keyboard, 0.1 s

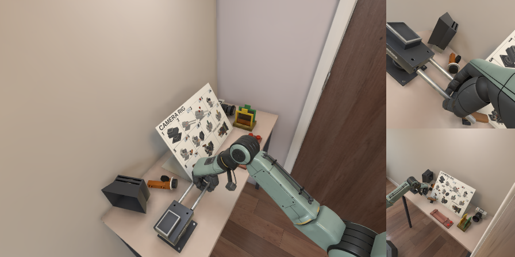R -10 627 405, -1 100 -1, -91 0 41, 8, tips 20 43 149, 26 71 150, 5 69 149, -17 65 145. Base. Camera 704, -6 63 77, 100 10 0

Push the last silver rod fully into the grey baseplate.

> a2 r1 s2 x8
